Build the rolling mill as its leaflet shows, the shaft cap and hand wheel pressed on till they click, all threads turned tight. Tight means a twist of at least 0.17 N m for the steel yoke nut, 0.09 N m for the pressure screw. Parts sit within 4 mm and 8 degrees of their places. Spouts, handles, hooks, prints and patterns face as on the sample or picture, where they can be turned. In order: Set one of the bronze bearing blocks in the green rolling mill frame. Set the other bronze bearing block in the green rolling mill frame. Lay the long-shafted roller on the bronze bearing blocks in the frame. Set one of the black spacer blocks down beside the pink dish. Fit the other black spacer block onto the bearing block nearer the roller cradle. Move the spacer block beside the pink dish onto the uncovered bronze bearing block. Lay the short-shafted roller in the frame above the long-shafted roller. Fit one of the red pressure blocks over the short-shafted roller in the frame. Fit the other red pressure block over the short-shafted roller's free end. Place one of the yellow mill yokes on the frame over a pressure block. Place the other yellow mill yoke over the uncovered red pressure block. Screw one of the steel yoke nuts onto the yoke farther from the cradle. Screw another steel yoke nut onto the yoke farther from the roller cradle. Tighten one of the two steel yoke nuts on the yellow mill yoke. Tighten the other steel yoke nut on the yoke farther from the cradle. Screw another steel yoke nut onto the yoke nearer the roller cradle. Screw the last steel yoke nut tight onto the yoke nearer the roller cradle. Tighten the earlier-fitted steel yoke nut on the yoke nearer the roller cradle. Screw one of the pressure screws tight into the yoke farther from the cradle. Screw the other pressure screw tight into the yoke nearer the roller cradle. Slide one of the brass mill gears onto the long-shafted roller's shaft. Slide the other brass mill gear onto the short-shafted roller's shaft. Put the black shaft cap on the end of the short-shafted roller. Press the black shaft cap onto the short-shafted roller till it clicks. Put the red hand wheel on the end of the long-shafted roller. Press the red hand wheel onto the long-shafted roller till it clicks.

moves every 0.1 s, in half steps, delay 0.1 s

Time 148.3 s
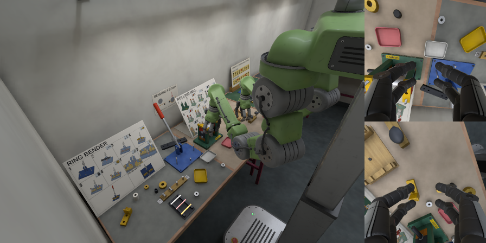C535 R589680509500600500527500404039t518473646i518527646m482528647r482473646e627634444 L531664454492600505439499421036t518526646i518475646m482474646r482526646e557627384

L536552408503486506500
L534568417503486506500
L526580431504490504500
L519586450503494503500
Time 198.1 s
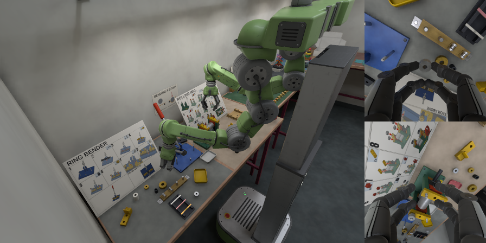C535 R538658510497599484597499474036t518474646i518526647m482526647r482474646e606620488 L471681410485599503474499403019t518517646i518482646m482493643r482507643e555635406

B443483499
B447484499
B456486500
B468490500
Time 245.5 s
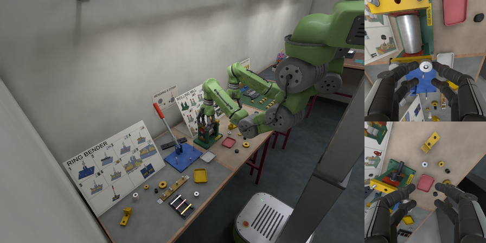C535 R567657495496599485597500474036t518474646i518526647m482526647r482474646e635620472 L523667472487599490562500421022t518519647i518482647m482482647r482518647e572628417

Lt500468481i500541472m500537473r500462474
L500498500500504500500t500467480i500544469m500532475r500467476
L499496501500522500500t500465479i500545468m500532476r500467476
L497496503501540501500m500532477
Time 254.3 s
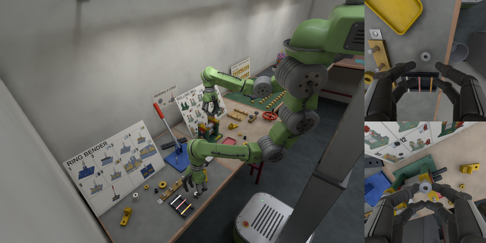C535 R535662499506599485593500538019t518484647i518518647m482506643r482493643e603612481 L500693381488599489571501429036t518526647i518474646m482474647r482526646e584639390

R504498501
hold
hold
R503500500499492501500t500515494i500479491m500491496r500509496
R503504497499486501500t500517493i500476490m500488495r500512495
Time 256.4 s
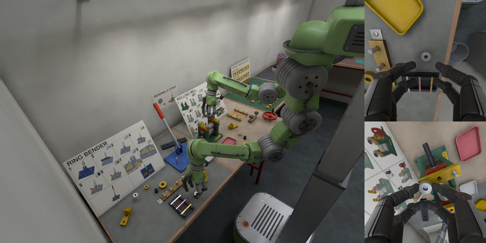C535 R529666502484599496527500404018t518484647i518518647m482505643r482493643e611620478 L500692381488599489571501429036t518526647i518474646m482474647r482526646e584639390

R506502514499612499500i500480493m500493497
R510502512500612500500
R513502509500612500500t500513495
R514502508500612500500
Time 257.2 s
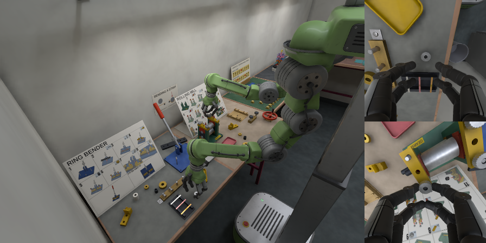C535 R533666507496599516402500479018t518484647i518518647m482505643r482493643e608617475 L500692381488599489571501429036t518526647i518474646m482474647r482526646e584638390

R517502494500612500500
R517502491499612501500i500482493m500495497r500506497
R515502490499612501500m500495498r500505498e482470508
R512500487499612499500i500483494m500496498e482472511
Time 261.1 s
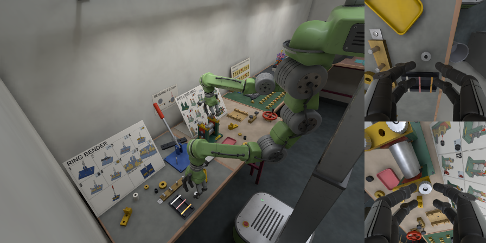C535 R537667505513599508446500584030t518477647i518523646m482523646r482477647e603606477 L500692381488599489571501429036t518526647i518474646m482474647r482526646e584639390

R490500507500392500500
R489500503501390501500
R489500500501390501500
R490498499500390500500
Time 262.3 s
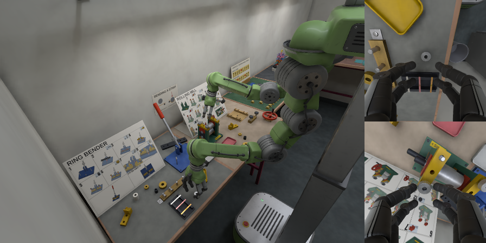C535 R529666503484599502484500401030t518477647i518523646m482523646r482477647e611619477 L500692381488599489571501429036t518526647i518474646m482474647r482526646e584639390

R507500487501392501500
R508498488500392500500
R511498488500390500500
R514498491500390500500
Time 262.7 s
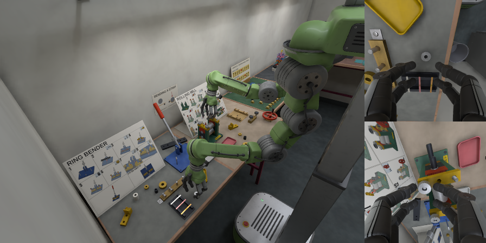C535 R530667500487599490560500420030t518477647i518523646m482523646r482477647e610618479 L500692381488599489571501429036t518526647i518474646m482474647r482526646e584639390

R517500494500390500500
R517498497500392500500
R517498499500392500500
R516498501501400501500
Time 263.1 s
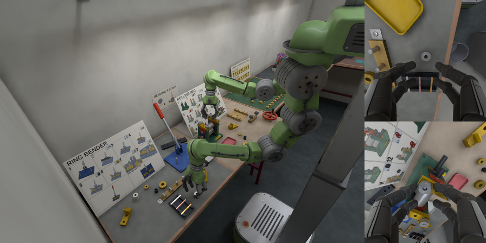C535 R533667499498599484599500488030t518477647i518523646m482523646r482477647e606615481 L500692381488599489571501429036t518526647i518474646m482474647r482526646e584639390

R514498502500414500500
R510498501500448500500
hold
hold
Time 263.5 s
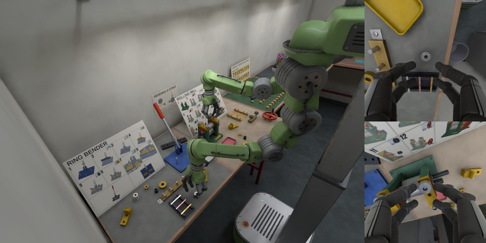C535 R536667499507599486589500546030t518477647i518523646m482523646r482477647e603614481 L500692381488599489571501429036t518526647i518474646m482474647r482526646e584639390

R504498501500500500500
hold
Rt500503500i500498500m500498500r500503500
Rt500506500i500492500m500492500r500505500
Ri500491500m500490500r500505500
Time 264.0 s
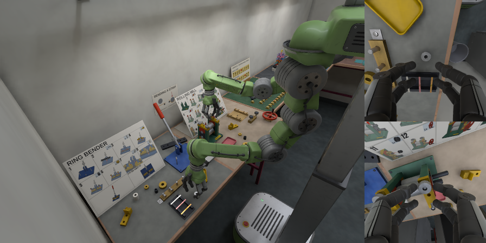C535 R536667499508599486588500547027t518479647i518522646m482522646r482478647e603614481 L500692381488599489571501429036t518526647i518474646m482474647r482526646e584639390

Rt500506500i500496500m500496500r500505500
Rt500501500i500501500m500496500r500505500
Rt500507497i500490496m500492497r500509497
R504498498500506500500t500520491i500471487m500475488r500525488
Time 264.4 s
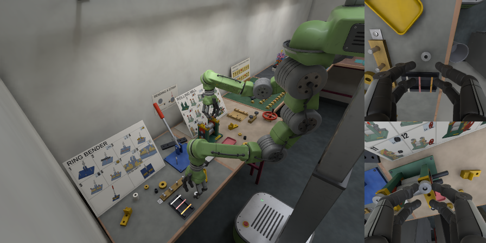C535 R536667499508599486588500547021t518482647i518519647m482514646r482485647e603614481 L500692381488599489571501429036t518526647i518474646m482474647r482526646e584639390

R500498497500536500500t500530484i500458475m500464477r500536477
R494498497500570500500i500460476m500472481r500528481
R491498497500594500500t500528485i500462478m500475484r500525484
R492498500500604500500t501526487i500464480m500477486r500523486 L503498500
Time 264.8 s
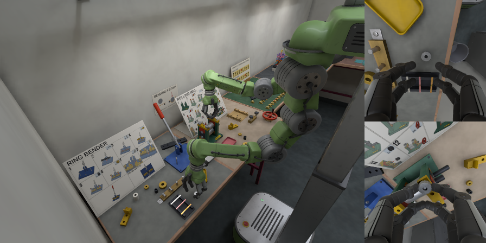C535 R534667499503599484599500515017t518484646i518516646m482504642r482494642e604614481 L500692381488599489571500429036t518526647i518474646m482474647r482526646e584639390

R490498502501608501500i500465481m500478487r500522487
R492498506501610501500t500525488i500466482m500479488r500521488
R492498509500610500500
R495498512499610501500r500520488
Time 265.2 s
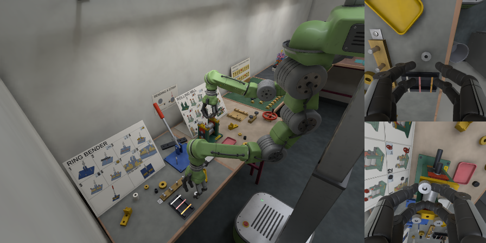C535 R531667499490599487580500440017t518483646i518516646m482504642r482494642e608616480 L500693381488599489571500429036t518526647i518474646m482474647r482526646e584639390

R498498511500610500500t500524489i500467483m500480489r500520489
R499498513500610500500
R502498513500610500500
R505498513500610500500t501523489i500468484m500481489r500519489e502502489
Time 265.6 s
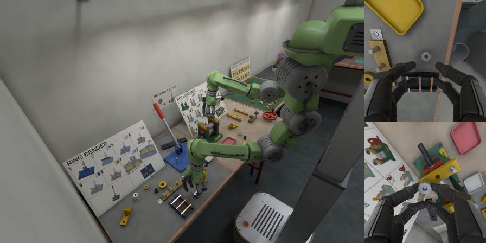C535 R529667502484599498511500401017t518483647i518517646m482504642r482494643e611617478 L500693381488599489571500429036t518526647i518474646m482474647r482526646e584639390

R508498512500610500500i500469485m500482490r500518490e497500492
R510498512500608500500t501522490i500470485
R513498509500608500500m500483490
R514498508500610500500
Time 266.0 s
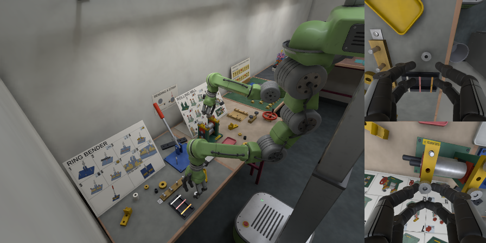C535 R530667506487599510437500423017t518483647i518517646m482504642r482494643e612617476 L500693381488599489571500429036t518526647i518474646m482474647r482526646e584639390

R517498505499610499500i500470486m500483491r500517491
R519498504499610499500
R518498501500610500500
R518498498500610500500t500520491i500471486m500484491r500516491
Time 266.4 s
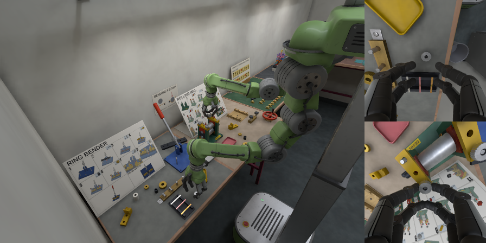C535 R533667507498599516400500493017t519484647i518517647m482504643r482494643e609612475 L500692381488599489571500429036t518526647i518474646m482474647r482526646e584639390

R517498494500608500500e478472506
R517500491500610500500m500485492r500515492e478474509
R514498488500610500500t500519492i500472487
R512500487499610501500
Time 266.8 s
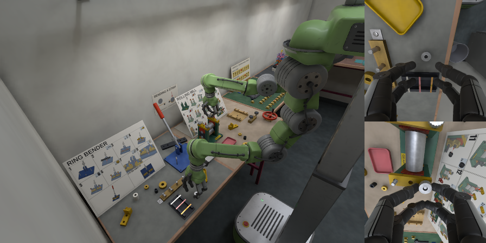C535 R537667506511599512426500567018t518484647i518517647m482504643r482494643e605607476 L500692381488599489571500429036t518526647i518474646m482474647r482526646e584638390

R509500487499610501500
R508500486499610501500
R505498486500610500500e491482513
R502498486499610499500e495498512
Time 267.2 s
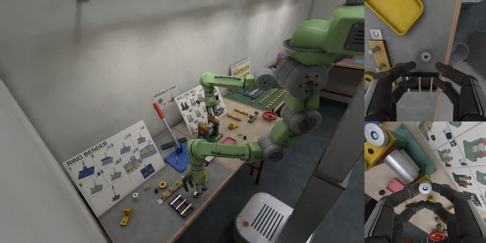C535 R538667503515599501497500600018t518484647i518517647m482504643r482494643e602599478 L500693381488599489571501429036t518526647i518474646m482474647r482526646e584638390

R499498486499610499500t500519492m500486493r500514493e500502511
R495500487500608500500t500518492i500473488
R495498490500600500500m500487493r500513493
R496498493499586501500i500474488
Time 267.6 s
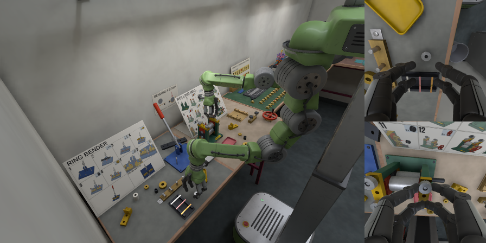C535 R537667500512599489569500573018t518483647i518517647m482504643r482494643e602598480 L500692381488599489571501429036t518526647i518474646m482474647r482526646e584639390

R498500496500552500500
R501498499500520500500
hold
hold
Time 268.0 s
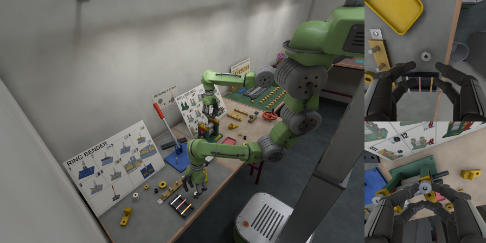C535 R536667499507599486588500547018t518483647i518517647m482504643r482494643e603596481 L500693381488599489571501429036t518526647i518474646m482474647r482526646e584639390

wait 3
R506498500
hold
hold
Rt500514494i500480492m500490495r500510495
Rt500505499i500493498m500497499r500503499
Rt500499500i500501500m500501500r500499500
Rt500499500m500501500r500499500
Rt500499500i500502500m500502500r500499500
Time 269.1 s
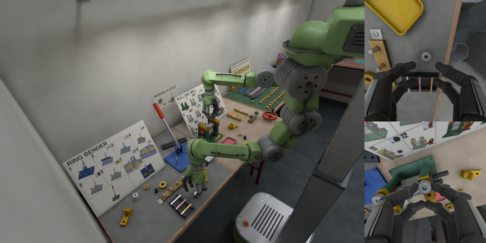C535 R536667499507599486588500547021t518481648i518518647m482506643r482492644e604596481 L500692381488599489571501429036t518526647i518474646m482474647r482526646e584639390

Rt500499500i500502500m500502500r500498500
Rt500495499i500505500m500508501r500493501
Rt500495499m500512502r500489502
Rt500497499m500512502r500489502
Rt500501500m500509502r500492502
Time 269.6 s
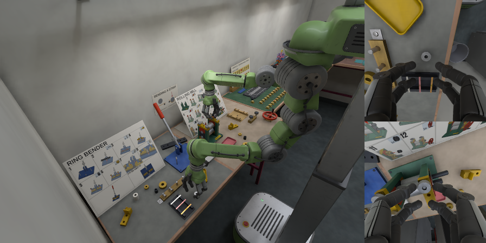C535 R536667499507599486588500547031t518476647i518523647m482515645r482484645e604596481 L500693381488599489571501429036t518526647i518474646m482474647r482526646e584639390

R503498500500494500500m500506502
R506498503500464500500t500501500e494514500 Le497498500
R512498505501430501500
R512500508501408501500r500499500
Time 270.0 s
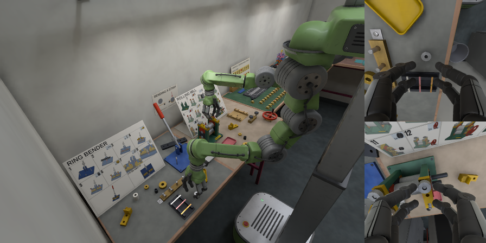C535 R537667499510599487579500562030t518477647i518523647m482522647r482478646e603598481 L500693381488599489571501429036t518526647i518474646m482474647r482526646e584639390

R510498510500396500500
R508498512500392500500
R506500514500390500500
R505500515500390500500
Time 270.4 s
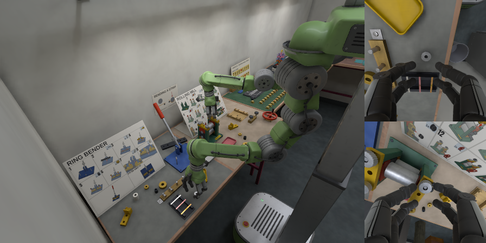C535 R538667502516599498514500599030t518477647i518523647m482522647r482478646e602601479 L500693381488599489571501429036t518526647i518474646m482474647r482526646e584638390

R502498513500390500500
R499498513500390500500
R495498512501392501500
R493500510501392501500
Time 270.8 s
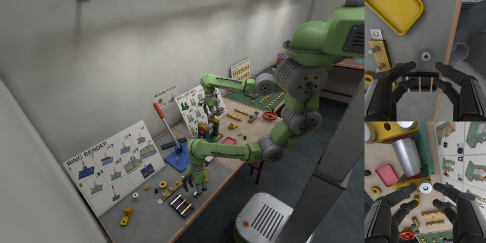C535 R537667506513599510438500579030t518477647i518523647m482522647r482477646e603606477 L500692381488599489571501429036t518526647i518474646m482474647r482526646e584638390

R490498507500390500500e515538492 Le497498500
R490500505500390500500
R489500503500390500500
R489500500500390500500
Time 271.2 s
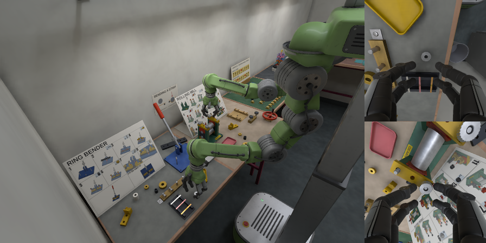C535 R535667507501599516401500510030t518477646i518523647m482522647r482477646e607614475 L500692381488599489571501429036t518526647i518474646m482474647r482526646e584638390

R490498496501390501500
R490498493501390501500
R491498492500390500500
R494498489500390500500
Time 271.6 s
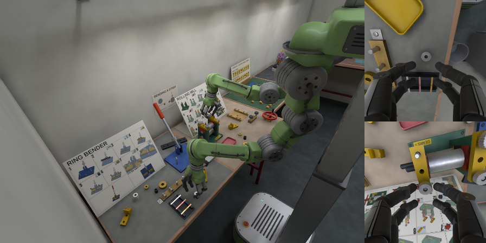C535 R531667506489599512424500435030t518477646i518523647m482522647r482477646e610618475 L500692381488599489571501429036t518526647i518474646m482474647r482526646e584638390

R495498487501390501500
R498498487501390501500
R502498486500390500500
R504498487500392500500
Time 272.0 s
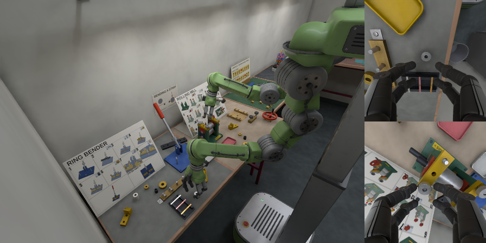C535 R530667503484599501494500400030t518477646i518523647m482522647r482477646e612620477 L500692381488599489571501429036t518526647i518474646m482474647r482526646e584638390

R507500487500390500500
R511500488500390500500
R514500488500390500500i500499500
R514500491500392500500
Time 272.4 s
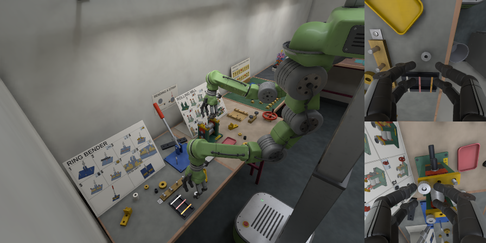C535 R531667500488599489568500427030t518477646i518523647m482522647r482477646e610619479 L500692381488599489571501429036t518526647i518474646m482474647r482526646e584638390

R515500492501392501500
R517500497501390501500
R517500499500392500500
R516498501500400500500
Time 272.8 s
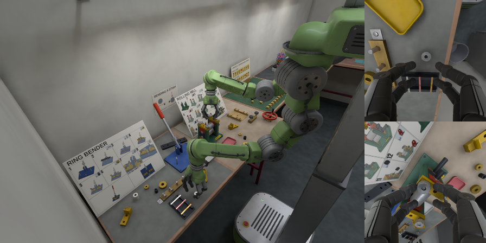C535 R534667499499599484600500498030t518477646i518523647m482522647r482477646e606617481 L500692381488599489571501429036t518526647i518474646m482474647r482526646e584638390

R514498502500414500500
R510498501500448500500
R504496501500480500500
hold
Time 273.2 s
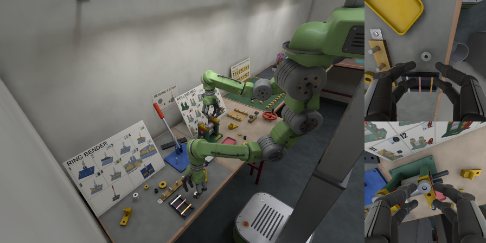C535 R536667499508599486588500547030t518477646i518523647m482522647r482477646e603615481 L500693381488599489571501429036t518526647i518474646m482474647r482526646e584638390

hold
Rt500502500i500497500m500497500r500502500
R503498500500502503500t500508500i500491500m500491500r500508500
Rt500504500i500497499m500497499r500503500
R503498500500502500500t500510497i500485495m500485495r500514496
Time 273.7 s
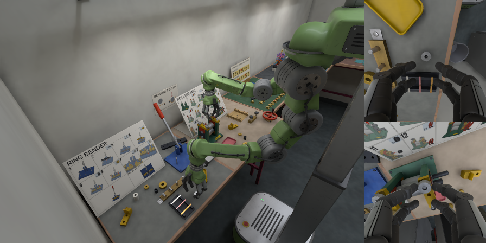C535 R536667499507599486588501547022t518481647i518518647m482518647r482481646e603615481 L500693381488599489571501429036t518526647i518474646m482474647r482526646e584638390

Rt500522490i500469484m500470484r500530485
R501500499500506500500t500533480i500455470m500458471r500542471
R499498499500534500500t500533479i500455468m500467475r500533475
R494498497500568500500t500534479i500453467m500467476r500534475
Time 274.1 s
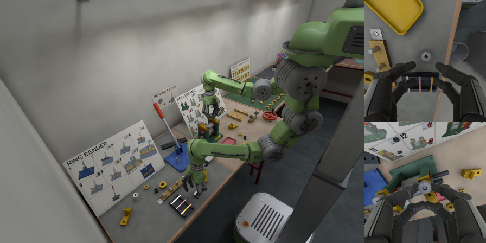C535 R536667499507599485591500543017t518484645i518516646m482504640r482495641e603615481 L500692381488599489571501429036t518526647i518474646m482474647r482526646e584638390

R491498497500592500500t500534480r500533476
R492498500500602500500m500468477
R492498503499606501500
R493498504500606503500
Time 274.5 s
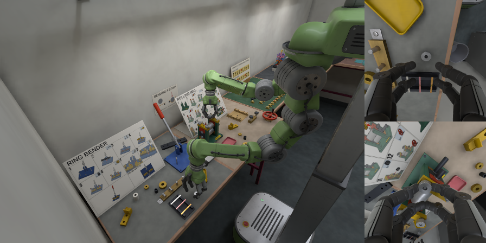C535 R533667498496599484597500477017t518484645i518516646m482504641r482494641e606616481 L500693381488599489571500429036t518526647i518474646m482474647r482526646e584638390

R493498507500608500500
R495498509500608500500
R498498511500606500500
R500498511500606500500
